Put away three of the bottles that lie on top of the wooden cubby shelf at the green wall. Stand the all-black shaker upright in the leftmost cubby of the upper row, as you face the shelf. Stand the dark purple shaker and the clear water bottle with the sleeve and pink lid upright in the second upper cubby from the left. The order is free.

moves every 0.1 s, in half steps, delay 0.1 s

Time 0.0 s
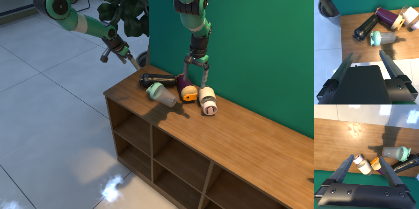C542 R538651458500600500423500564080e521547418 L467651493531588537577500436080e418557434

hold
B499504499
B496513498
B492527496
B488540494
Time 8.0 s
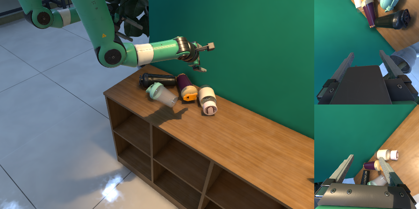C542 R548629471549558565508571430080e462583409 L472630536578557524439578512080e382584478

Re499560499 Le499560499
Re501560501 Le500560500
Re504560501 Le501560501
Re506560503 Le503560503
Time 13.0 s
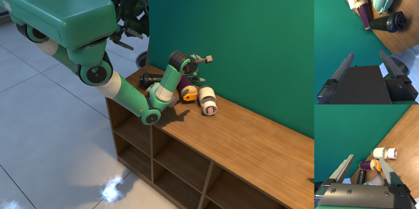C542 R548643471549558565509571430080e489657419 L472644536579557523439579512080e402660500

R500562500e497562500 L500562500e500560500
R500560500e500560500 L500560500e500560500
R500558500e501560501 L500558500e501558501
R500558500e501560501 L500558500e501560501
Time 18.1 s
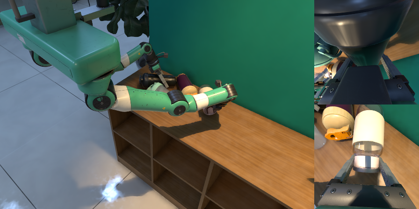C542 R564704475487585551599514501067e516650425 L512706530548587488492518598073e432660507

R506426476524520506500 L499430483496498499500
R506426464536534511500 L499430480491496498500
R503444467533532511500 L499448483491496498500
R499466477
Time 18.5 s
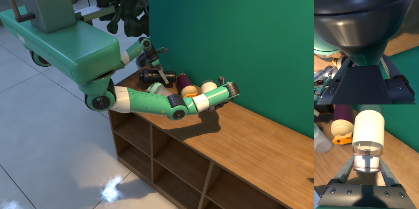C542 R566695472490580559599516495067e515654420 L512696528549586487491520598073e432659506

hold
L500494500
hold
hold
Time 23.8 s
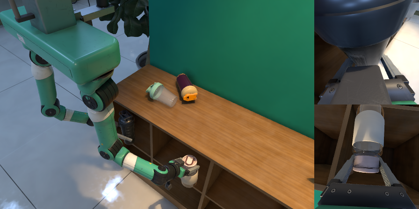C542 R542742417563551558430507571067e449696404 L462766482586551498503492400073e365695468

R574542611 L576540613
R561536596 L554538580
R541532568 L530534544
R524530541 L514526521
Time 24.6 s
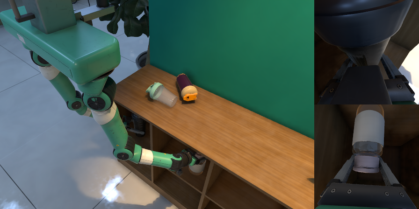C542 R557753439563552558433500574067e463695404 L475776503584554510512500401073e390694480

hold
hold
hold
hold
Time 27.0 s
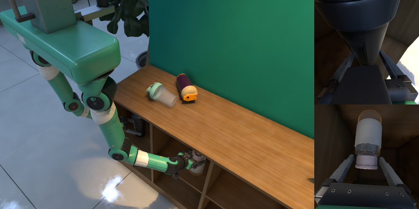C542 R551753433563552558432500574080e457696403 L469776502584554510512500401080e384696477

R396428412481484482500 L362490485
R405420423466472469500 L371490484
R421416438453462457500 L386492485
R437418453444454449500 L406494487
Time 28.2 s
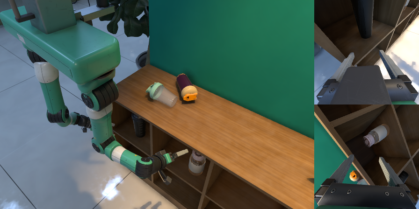C542 R523719414559551562432574504080e440695411 L429774497584553510512500401080e378694454

R496410548469426445500
R501412558473426443500
R506412565476426440500
R510416575478428439500
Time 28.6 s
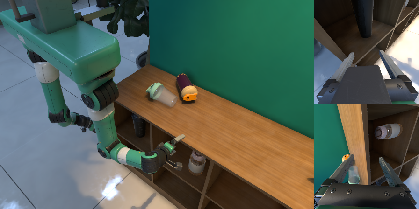C542 R522705420547548574461587469080e447696405 L428774497584553510512500401080e378694454

R513418583477430436500
R518424593476432435500
R521428604477434433500
R526436614476434432500
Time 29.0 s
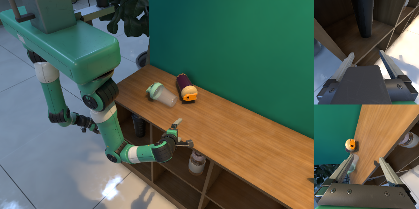C542 R524693432533545583504587451080e458695400 L428774497584553510512500401080e378694454

R531444623473436432500 L500500500
R534454634470436432500
R539462644469438433500
R541472654467438435500
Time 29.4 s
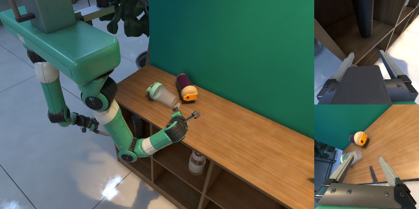C542 R528685449519548586550571450080e471693401 L428774497584553510512500401080e378694454

R542480661463438436500
R541490665461438439500
R541496668456438441500
R537504670454436444500
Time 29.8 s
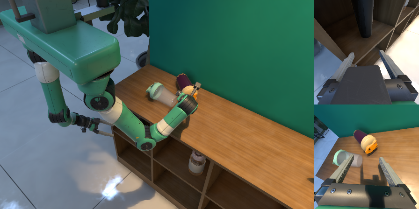C542 R534681472509558581583540462080e487686412 L428774497584553510512500401080e378694454

R533508668452436448500
R524512660450436454500
R513514648451438458500
R501514623456446465500
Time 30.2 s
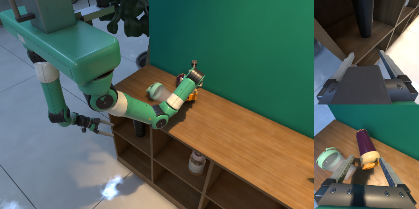C542 R539682497502574567599509488080e498672431 L428774497584553510512500401080e378694454

R490512597463454472500
R486508563474468481500
R490506534
hold
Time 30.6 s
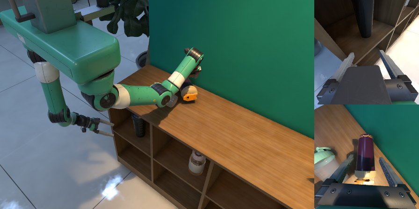C542 R538683514499586551599493514080e500657447 L428774498584553510512500401080e378694454

hold
hold
hold
hold
R500500500
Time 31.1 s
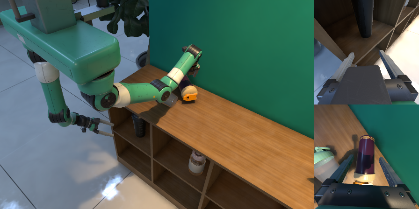C542 R538684516499588548598491518080e499655449 L428774497584554510512500401080e378694454

hold
R499500501
L497500500
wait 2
L500500500
hold
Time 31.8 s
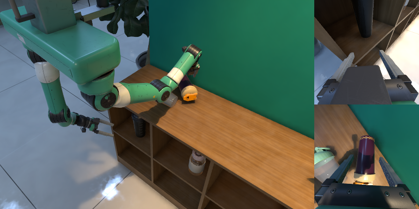C542 R538684516499588548598491518080e499655449 L428774497584554510512500401080e379694454

hold
R499522513
R500548527500498500500
R498582547
R497602560
R498602558
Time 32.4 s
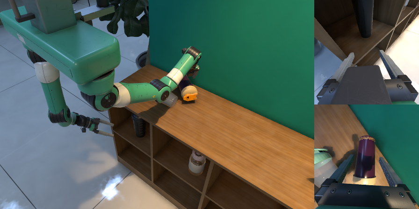C542 R538689519499588548598492518080e498655450 L428774497584554510512500401080e379694454

R499588548
R500564535
R501542523
R501524514
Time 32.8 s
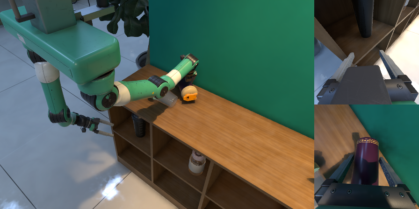C542 R537703527498588548598492519080e497652454 L428774497584554510512500401080e379694454

R500516508
hold
hold
hold
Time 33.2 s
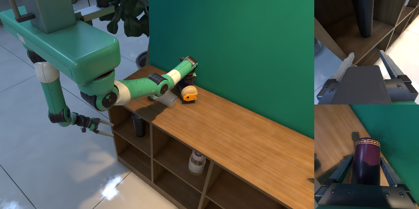C542 R537706529499588548598491519080e497650455 L428774497584554510512500401080e379694454

R500500500500500500460
R500500500500500500460
R500500500500500500460
R500500500500500500460
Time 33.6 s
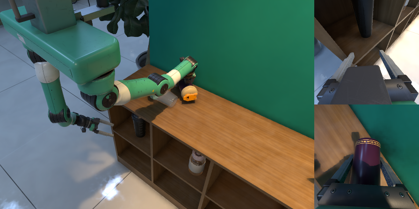C542 R537707529499588548598491519074e497650455 L428774497584554510512500401080e379694454

R500498500500500500490
R500488497500500500490
R498476496500500500490
R500458489
R501442482500502500500
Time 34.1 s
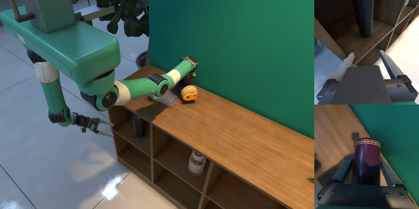C542 R537705528499588548598491519073e497651455 L428774497584554510512500401080e379694454

R503432467499508504500
R505432459499516510500
R507448463499516510500
hold
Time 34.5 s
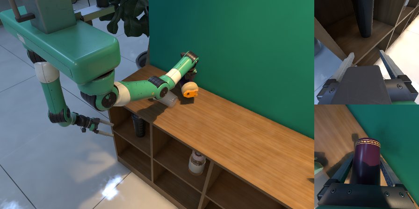C542 R537696525499588548599492515073e497653453 L428774497584554510512500401080e379694454

hold
hold
hold
hold
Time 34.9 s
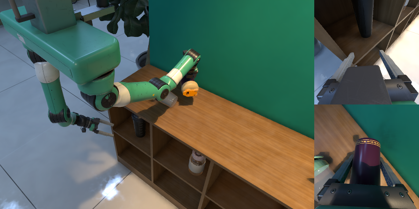C542 R538693522499588548599496511073e498654451 L428774497584554510512500401080e379694454

R503484479500510506500
R507468454500524511500
R508450420507540522500
R510442395514552532500
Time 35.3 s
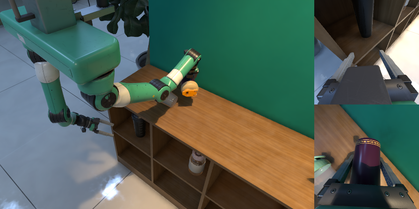C542 R539690519499587549600498504073e498655450 L428774498584554510512500401080e379694454

R506438378529558540500
R500440370542560544500
R493444363550560546500
R484450358554560547500
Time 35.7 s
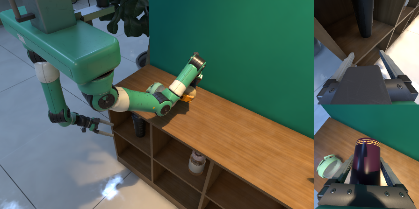C542 R540681501500579561595519476073e500664439 L428774497584554510512500401080e379694454

R478458352555558550500
R472468347552560553500
R465482340546560553500
R460498336541564553500
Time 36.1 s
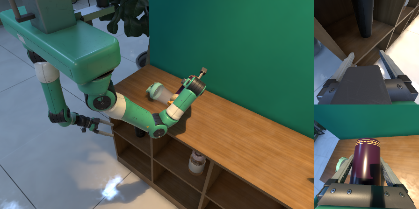C542 R538675479505560580576550458073e496678420 L428774497584554510512500401080e379694454

R453514335533566552500
R449530337526570554500
R445548341519572550500
R441564345513574550500
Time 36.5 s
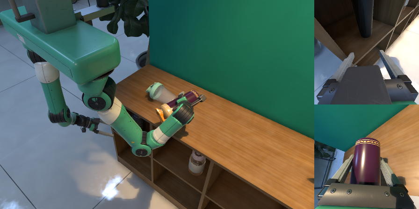C542 R532677455519549585542574448073e482689404 L428774497584554510512500401080e379694454

R437580355511576548500
R433594363512578549500
R431606377516578550500
R429616391522576553500
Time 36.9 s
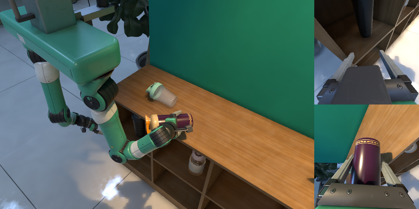C542 R523688432539551577502583444073e460695400 L428774497584554510512500401080e379694454

R430626411529568560500
R433632431537562564500
R438638452542556566500
R445640468545554566500
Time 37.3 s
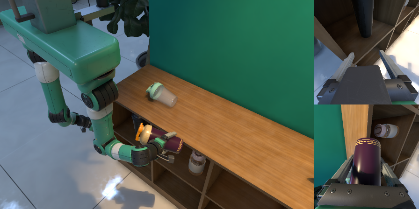C542 R513707419549553569460584464073e442695410 L428774497584554510512500401080e379694454

R454644488547552567500
R465646503547552567500
R477648522547550567500
R489648539545552566500
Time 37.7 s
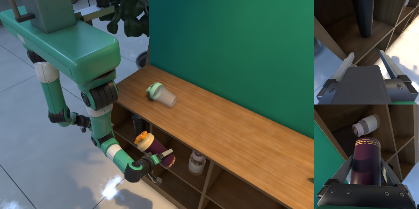C542 R507728416550553569428569499073e438694418 L428774497584554510512500401080e379694454

R503646559545550566500
R514642573544550565500
R525630585542548560500
R534616591538544556500
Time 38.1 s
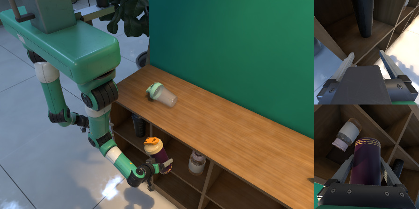C542 R507749425549553569413538532073e435693418 L428774497584554510512500401080e379694454

R541596594533540550500
R547580594527534541500
R555566600521526530500
R565556606515516519500
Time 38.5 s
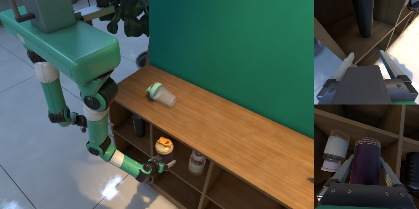C542 R513764439549554568416508554073e435695409 L428774497584554510512500401080e379694454

R576548613
R581544613503504506500
R568538592
R547534565
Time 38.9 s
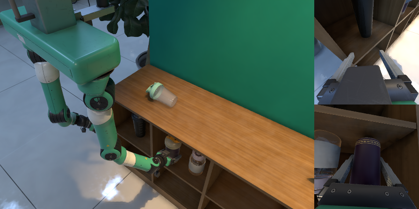C542 R524772455550554568419500558073e448696404 L428774497584554510512500401080e379694454

R524528536
R512522516
R506516505
R504512504
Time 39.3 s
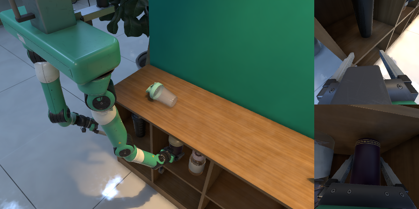C542 R528777461549554568419500559073e461695407 L428774497584554510512500401080e379694454

R501510501
R501508501
hold
hold
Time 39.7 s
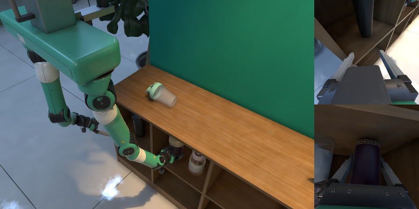C542 R528778461549554568419500559073e465694409 L428774497584554510512500401080e379694454

hold
R500502500
hold
hold
hold
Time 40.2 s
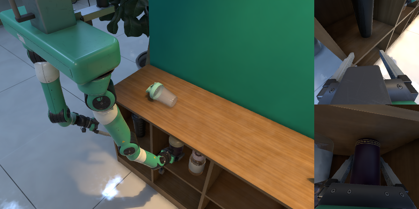C542 R528778461549554568419500559073e466694409 L428774497584554510512500401080e379694454

hold
R500500500
hold
hold
hold
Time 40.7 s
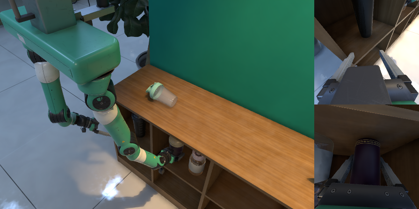C542 R528778461549554568419500559073e465694409 L428774497584554510512500401080e379694454

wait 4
R500500500500500500514
hold
hold
hold
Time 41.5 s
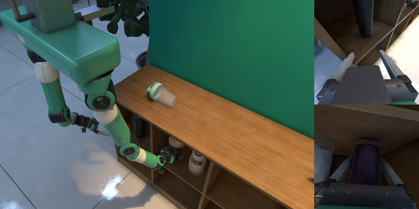C542 R528778461549554568419500559080e465694409 L428774497584554510512500401080e379694454

R499500499
R493500490
R485500478
R470498459
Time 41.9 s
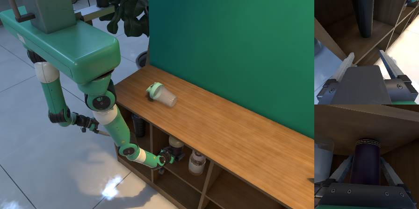C542 R528778461549554568419500559080e465694409 L428774497584554510512500401080e379694454

R456496441
R441494422
R431492407
R425490401
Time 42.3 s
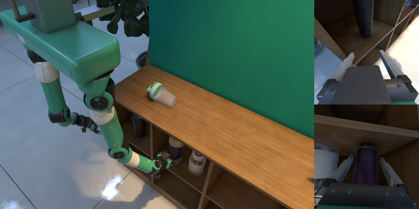C542 R522778452549554568419500558080e456696405 L428774497584554510512500401080e379694454

R426490403
R433492414
R440494426
R452496440
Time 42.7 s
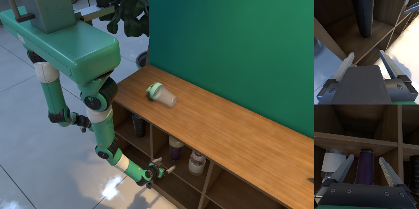C542 R511776437549554568419500559080e445696405 L428774497584554510512500401080e379694454

R464496453
R478496471
R489498485
hold
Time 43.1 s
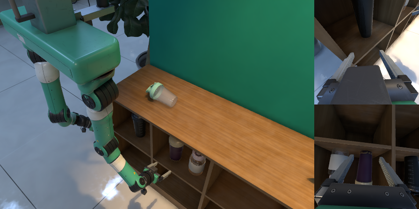C542 R506775430549554568419500559080e443696408 L428774497584554510512500401080e379694454

hold
hold
hold
hold
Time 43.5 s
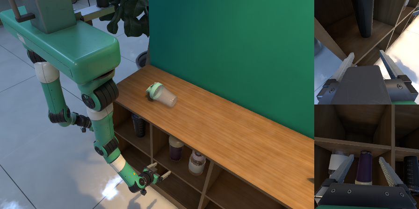C542 R505776430549554568419500559080e443696409 L428774497584554510512500401080e379694454

hold
hold
hold
hold
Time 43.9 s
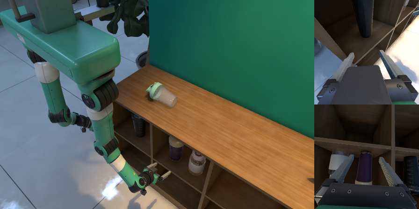C542 R506776430549554568419500559080e443696409 L428774497584554510512500401080e379694454

done
